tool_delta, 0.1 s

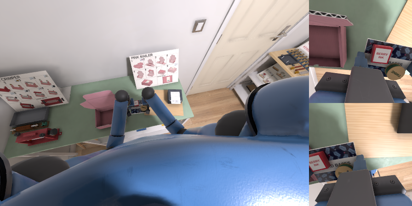R -37 748 342, 0 99 12, 99 -2 13, 0. L -191 747 322, -2 99 12, 99 1 14, 0. Base. Camera 1668, 0 90 43, 100 0 0

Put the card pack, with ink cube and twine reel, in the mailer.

R495447495503500495500 L489455496500500496501 B500500500
